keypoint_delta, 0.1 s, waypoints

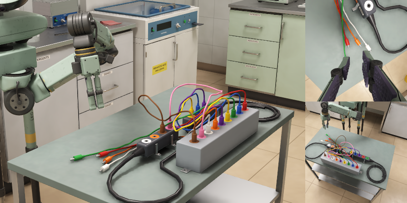R -177 536 1493, 16 97 -16, 39 -21 -89, 25. Base. Camera 1576, 0 33 94, 100 -1 0

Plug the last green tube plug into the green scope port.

R481523484465501508473510511 B500500500
